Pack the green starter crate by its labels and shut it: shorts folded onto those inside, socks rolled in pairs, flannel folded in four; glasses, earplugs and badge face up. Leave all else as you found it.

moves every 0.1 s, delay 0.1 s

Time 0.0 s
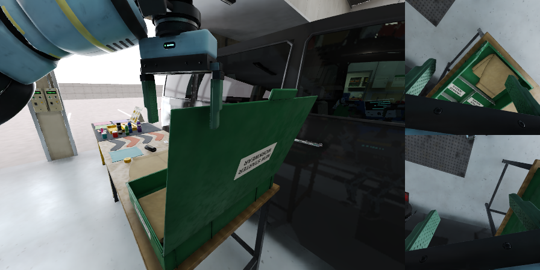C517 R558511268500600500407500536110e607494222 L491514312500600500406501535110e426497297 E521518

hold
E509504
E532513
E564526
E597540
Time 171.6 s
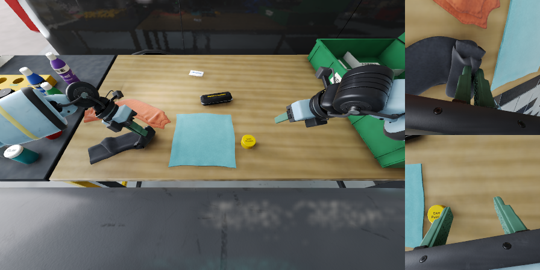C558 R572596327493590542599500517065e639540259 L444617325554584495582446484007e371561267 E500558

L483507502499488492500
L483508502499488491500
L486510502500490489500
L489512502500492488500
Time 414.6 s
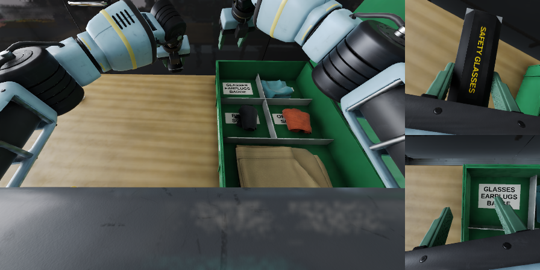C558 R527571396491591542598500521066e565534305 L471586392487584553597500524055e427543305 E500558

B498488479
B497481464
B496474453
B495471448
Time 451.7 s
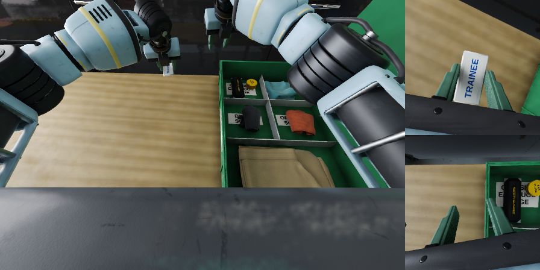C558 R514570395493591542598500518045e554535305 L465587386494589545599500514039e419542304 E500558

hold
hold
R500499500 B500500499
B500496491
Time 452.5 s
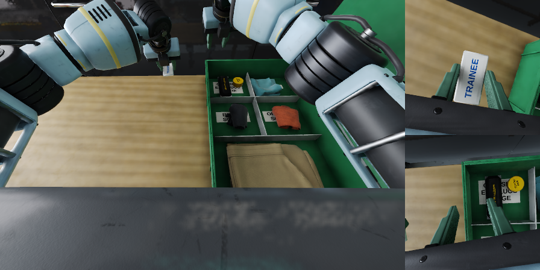C558 R514570395493591542598499518045e550534305 L465588386494589545599500514039e415542302 E500558

B495471434
R499500499 B495472435
B496475442
L499500500 B498479453
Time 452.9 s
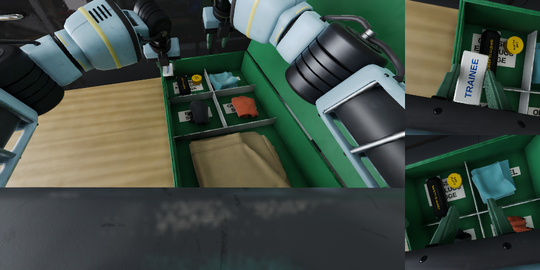C558 R513570395492591542598500518045e549535306 L465587386493589545599500514039e414542302 E500558

B499486467
B499493484
hold
hold
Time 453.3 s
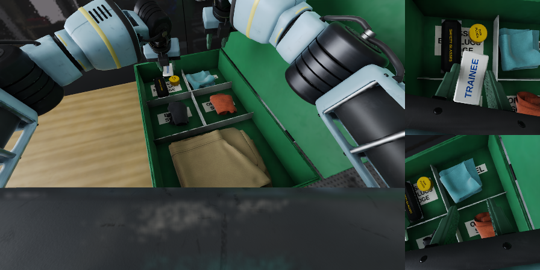C558 R513570395492591542598500518045e552535305 L465587386493589545599500515039e418542304 E500558

hold
hold
hold
hold
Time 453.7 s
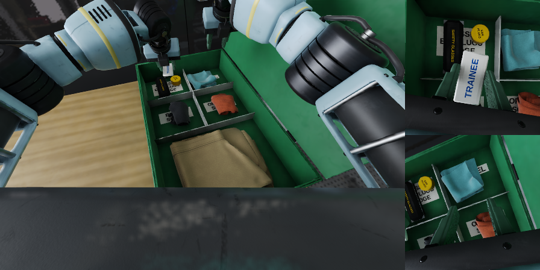C558 R513570395492591542598500518045e553535304 L465588386494589545599500514039e418542304 E500558

hold
hold
hold
L504512509
L508524519
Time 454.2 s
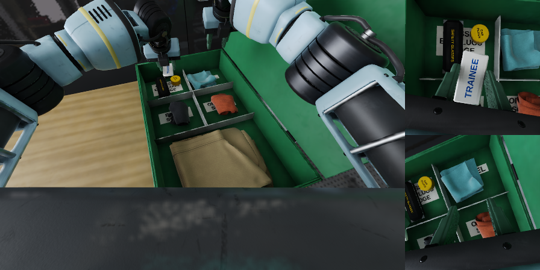C558 R514570395492591542598500518045e553535305 L465587386494589545599500514039e418542304 E500558

L511531522
L510529521
L507525514
L504521507
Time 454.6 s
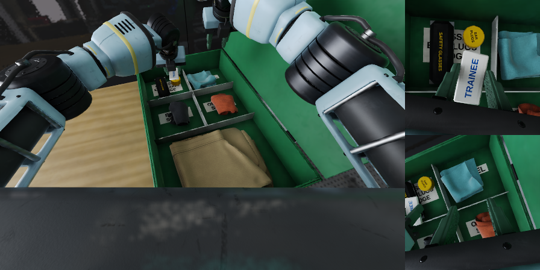C558 R514570395493591542598500518045e553535304 L469599394493589544599500514039e431547305 E500558

L502520503
L502520503
L503519503
L502520503
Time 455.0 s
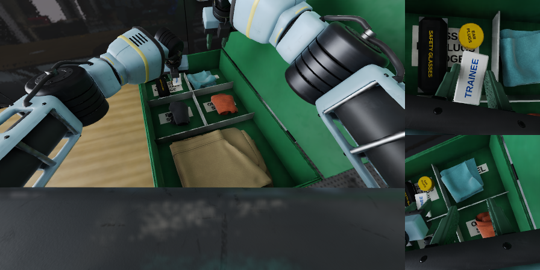C558 R514570395493591542598500518045e553535305 L470608397493589545599500514039e437552305 E500558

L502520502
L501521500
L500521500
L500520500
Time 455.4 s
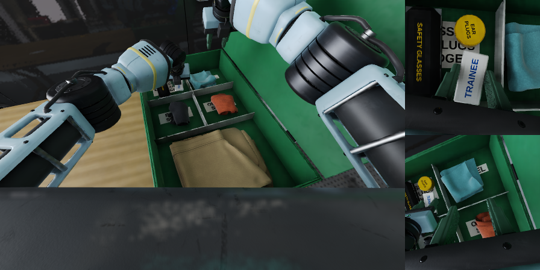C558 R514570395493591542598500518045e553535305 L471617398493589545599500514039e442556304 E500558

L500514500500499500500
L500507500
L500504500
L500504500
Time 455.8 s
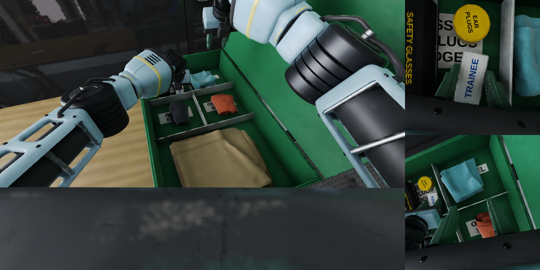C558 R513570395492591542598500518045e553535305 L471623398493589545599500515039e445559303 E500558

L500504500
L500504500
hold
hold
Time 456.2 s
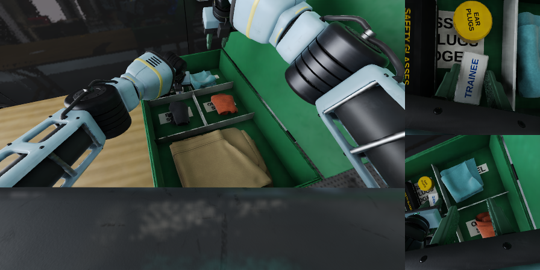C558 R513570395492591542598500518045e553535305 L471625398493589545599500515039e446560303 E500558

hold
L500500500
hold
hold
L500501500500500500510
L500500500500500500504
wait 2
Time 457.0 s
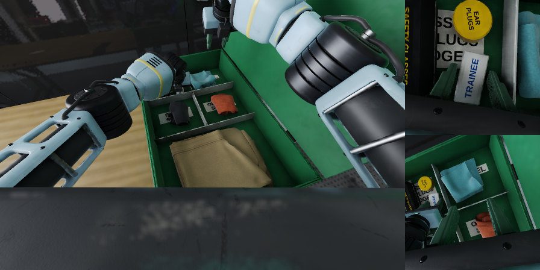C558 R514570395492591542598500518045e553535305 L471626398493589545599500515043e447560303 E500558

L500500500500500500508
hold
hold
hold
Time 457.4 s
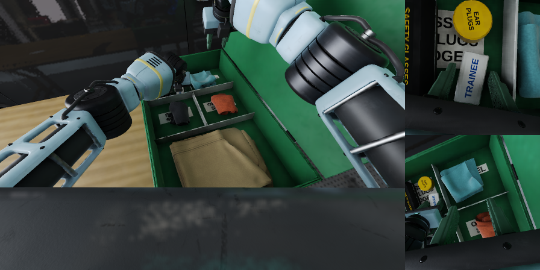C558 R514570395492591542598500518045e553535305 L471625398493589545599500515051e446560303 E500558

L500498500
L500489499
L500478499
L500474499
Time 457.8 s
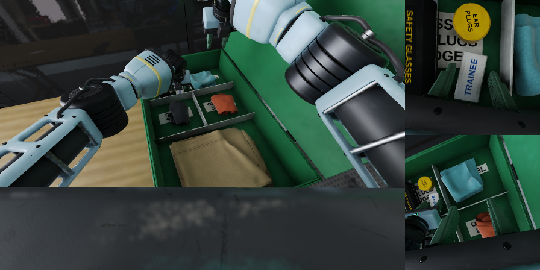C558 R513570395492591542598500518045e553535304 L471622397493589545599500515051e445559303 E500558

L500473498
L496469495
L492465493
L490464492
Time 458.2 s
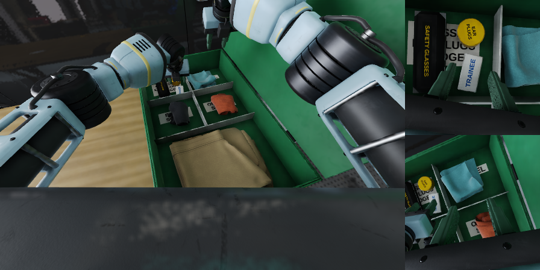C558 R513570395492591542598500518045e553535305 L470609396493589545599500515051e437553305 E500558

L491464491
L490467489500501500500
L488471486
L487472485499502500500
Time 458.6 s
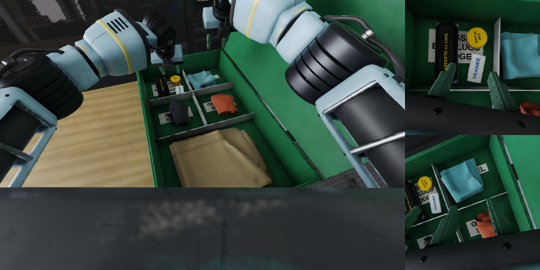C558 R513570395492591542598500518045e553535305 L465594391493589546599500514051e425546305 E500558

L488472485
L488472485500501500500
L489474486500501500500
L493484491
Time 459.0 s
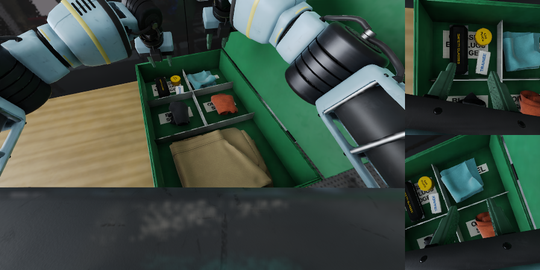C558 R514570395492591542598500518045e553535305 L460581384494589546599500512051e414540303 E500558

hold
hold
L500500501
hold
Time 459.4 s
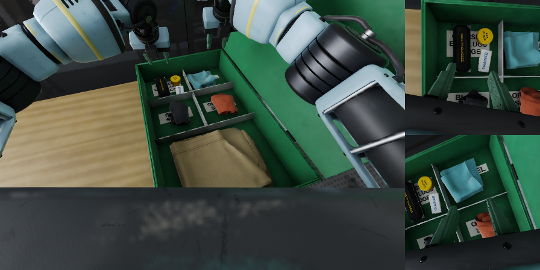C558 R514570395492591542598500518045e553535304 L459579383495589545599500512051e411538301 E500558

hold
B498500500
B492501501
L500500499 B483502503
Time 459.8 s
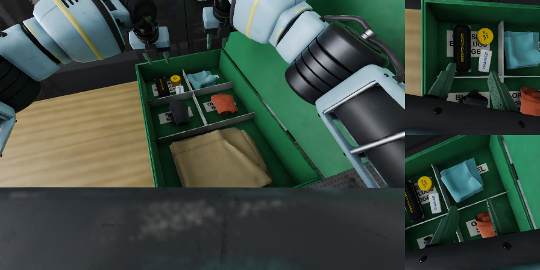C558 R514570395492591542598500518045e553535304 L459579383495589545599500512051e411538301 E500558

B474503505
B465504506
B457505506
B451505507
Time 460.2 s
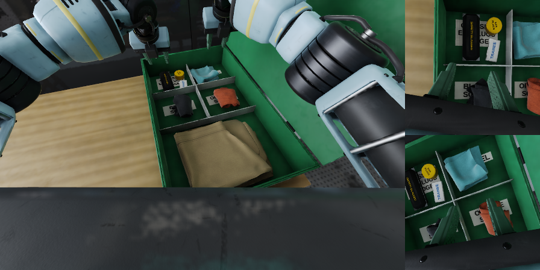C558 R513570395492591542598500518045e553535306 L459579383495589545599500512051e412538304 E500558

B446505509
B441506510
B436507510
B434507510
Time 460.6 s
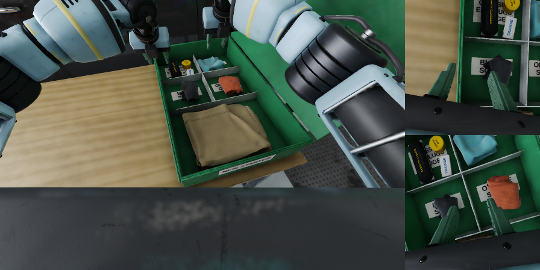C558 R513570395492591541598500518045e553535307 L459579383495589545599500512051e412538305 E500558

B433507511
B432507511
B433507511
B435506511
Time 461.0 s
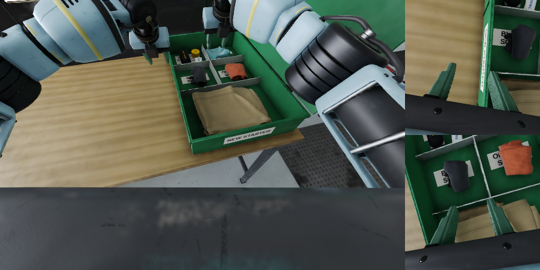C558 R513570395493591542598500518045e554535308 L459579383495589545599500512051e412538306 E500558

B438506510
B443506509
B448505508
B454505507
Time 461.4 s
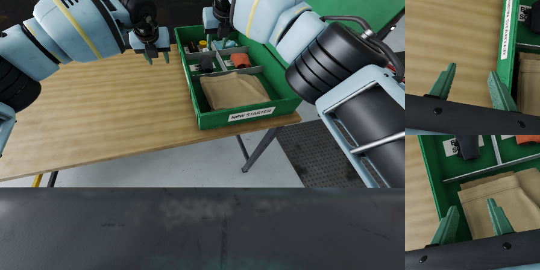C558 R514570395493591542598500518045e554535308 L459578383495589545599500512051e412538305 E500558

B461504506
B469503505
B477503504
B486502503
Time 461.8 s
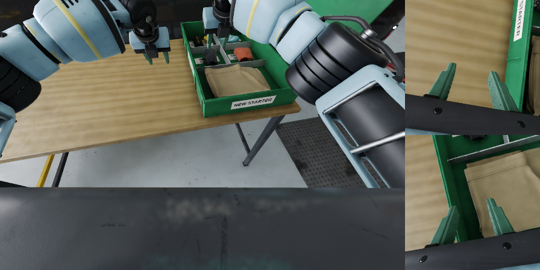C558 R514570395493590542598500518045e553535306 L459578383495589545599500512051e411538304 E500558

B494501501
hold
hold
hold
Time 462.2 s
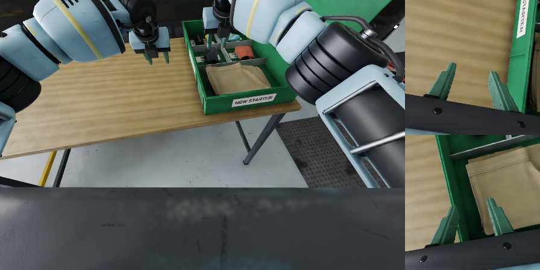C558 R514570395493591542598500518045e553535304 L459579383495589545599500512051e411538301 E500558

hold
hold
hold
hold
R508496496502500501500 L496500495500500500505
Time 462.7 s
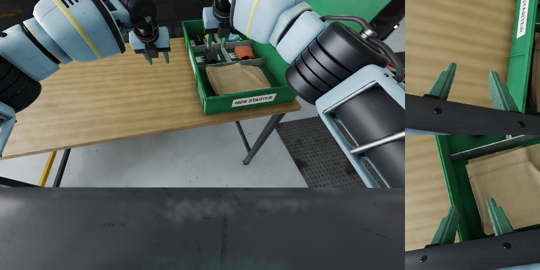C558 R514570395492591542598500518045e553535305 L459579383495589545599500512051e411538302 E500558

R516493492504501501500 L491501489499501500500
R521492490505501502500 L489501486
R519492489505500502500 L490501486499501500505
R524489486507501502500 L486501483499501500500
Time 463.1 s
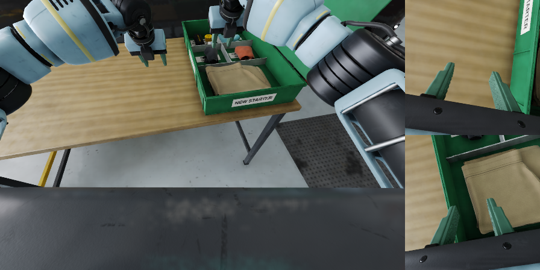C558 R519568392491588546598501517045e567538305 L456579379495589545599500511056e406538300 E500558

R531487482508501503500 L482502478499502500505
R537484480509501504500 L479502474499502500500
R539482480510501504500 L479502473498502500505
R538483481510501504500 L479502473498502500500
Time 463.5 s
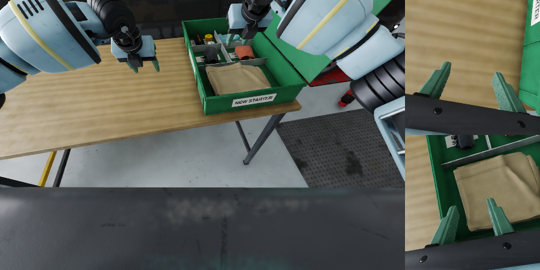C558 R532562384489581557599503516045e590541301 L449580370496590544600500509066e395539294 E500558

R538483482510501504503 L478502473498502500505
R539483483510501504500 L478502473498502500500
R538483483510501503500 L478502473498502500505
R538483484510501503500 L478502473498502500500
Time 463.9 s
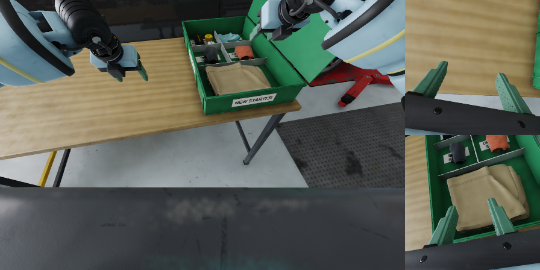C558 R549554376485570570599506515048e611544291 L439580358497591542600500505076e383540285 E500558

R537482486510501504500 L478502473498502500504
R537482487510501504500 L479502473
R537483488510501503500 L478503474498502500505e479497473
R536483489510501503500 L478502474
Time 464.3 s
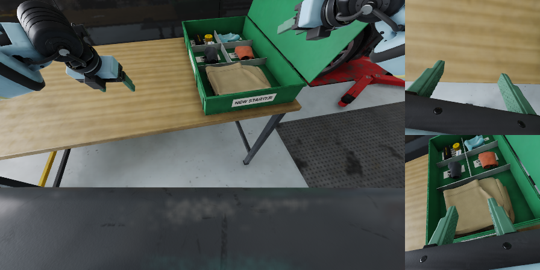C558 R565546369483558580599509515048e627546277 L430581345498592540600500503085e373541274 E500558

R536482490511501504503 L478502473498502500505
R536482492510501504500 L479503473498502500500
R536482494510501503500 L479502473498502500505
R535482495510501503500 L478502473498502500500
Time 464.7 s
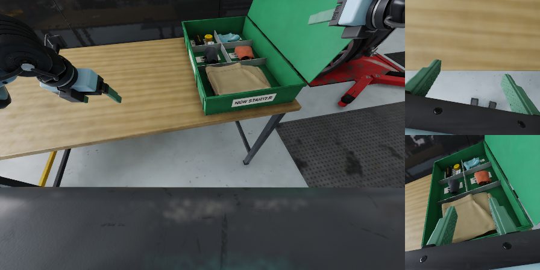C558 R581539365481543588598512515051e637546262 L420582334500593538600500499095e364540262 E500558

R535482496510501504500 L478502473499502500505
R535482497511501504500 L478502473499502500500
R535482498511501503500 L478502473498502500505
R535482500511501503500 L478502473498502500500
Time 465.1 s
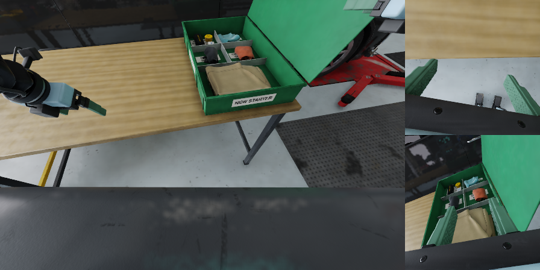C558 R597531363481528594598515515051e643545249 L411583322501593537600500496105e358540246 E500558

R534482501510501504500 L479502474498502500500
R534482502510501504500 L486501482
R534482503510502504503 L494500493
R534483504510502503500
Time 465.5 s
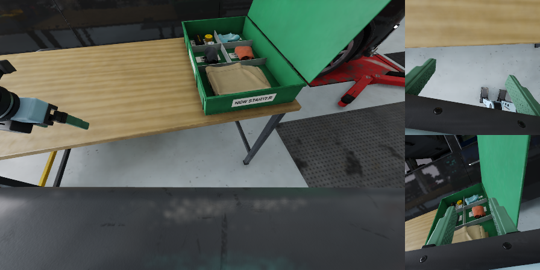C558 R612523363481512598597518517051e646543241 L402584311502594534600500494110e355539232 E500558

R533483505511501503500
R533482505511501504500
R533482505510501504500
R531483505510501503500
